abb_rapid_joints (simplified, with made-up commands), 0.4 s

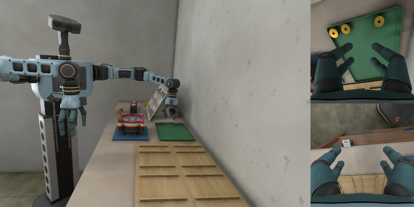R joints 103 41 -99 95 -81 87 102, 501 -163 163, 2 0 -100, -66 75 -1, 87, tips 19 -52 131, 19 52 131, -19 52 131, -19 -52 131. L joints 92 63 -100 69 -86 83 36, 521 469 84, -1 -1 -100, 85 52 -2, 39, tips 19 27 131, 19 -28 131, -19 -27 131, -19 27 131. Torso joints 704. Base. Camera 1146 -446 422, -62 75 -23, 76 65 5
T_ROB_R: MoveAbsJ [102.8,40.6,-99.3,95.3,-81.1,87.4,102.4], v10, fine, tool0;
T_ROB_R: g_MoveTo 87.4;
T_ROB_R: Set_thumb [18.7,-52.0,131.1];
T_ROB_R: Set_index [18.6,51.6,131.3];
T_ROB_R: Set_middle [-18.6,51.6,131.4];
T_ROB_R: Set_ring [-18.6,-51.8,131.4];
T_ROB_L: MoveAbsJ [91.7,63.5,-99.6,68.7,-85.7,83.2,36.1], v10, fine, tool0;
T_ROB_L: g_MoveTo 38.8;
T_ROB_L: Set_thumb [19.1,27.5,131.4];
T_ROB_L: Set_index [18.6,-27.6,131.2];
T_ROB_L: Set_middle [-18.6,-27.0,131.4];
T_ROB_L: Set_ring [-18.6,27.2,131.1];
Set_torso [704.3];
Set_base [0.0,0.0,0.0];

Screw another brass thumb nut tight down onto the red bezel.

T_ROB_R: MoveAbsJ [102.9,40.7,-99.3,95.3,-81.1,87.4,102.5], v10, fine, tool0;
T_ROB_R: g_MoveTo 87.7;
T_ROB_R: Set_thumb [18.7,-52.0,131.4];
T_ROB_R: Set_index [18.6,51.8,131.3];
T_ROB_R: Set_middle [-18.6,51.9,131.4];
T_ROB_R: Set_ring [-18.6,-51.9,131.6];
T_ROB_L: MoveAbsJ [86.7,56.6,-99.9,47.3,-82.8,79.3,24.6], v300, fine, tool0;
T_ROB_L: g_MoveTo 38.7;
T_ROB_L: Set_thumb [19.1,27.6,131.4];
T_ROB_L: Set_index [18.6,-27.8,131.2];
T_ROB_L: Set_middle [-18.6,-27.1,131.4];
T_ROB_L: Set_ring [-18.6,27.1,131.0];
Set_base [0.0,0.2,0.0];
